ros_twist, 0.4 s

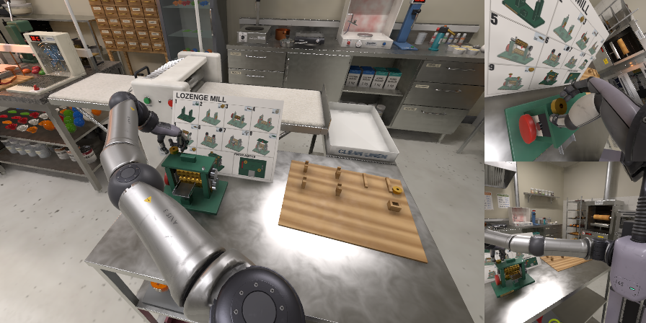R 408 -605 164, 0 1 -100, -84 -54 -1, 36, tips 12 14 104, 20 63 105, 5 63 105, -8 35 51. Base. Head -78 40. Camera 69 -86 598, 16 -75 -64, -98 -21 0

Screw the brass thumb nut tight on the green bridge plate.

twist: {linear: {x: 0.000, y: 0.001, z: -0.001}, angular: {x: -0.01, y: 0.00, z: 0.86}}
gripper: {position: 0.036}
thumb: {thumb_x: 0.002, thumb_y: 0.004, thumb_z: 0.000}
index: {index_x: 0.000, index_y: 0.000, index_z: 0.000}
middle: {middle_x: 0.000, middle_y: 0.000, middle_z: 0.000}
ring: {ring_x: 0.000, ring_y: -0.001, ring_z: 0.006}
cmd_vel: {linear: {x: 0.000, y: 0.000}, angular: {z: 0.000}}
head: {pan: 0.00, tilt: 0.00}
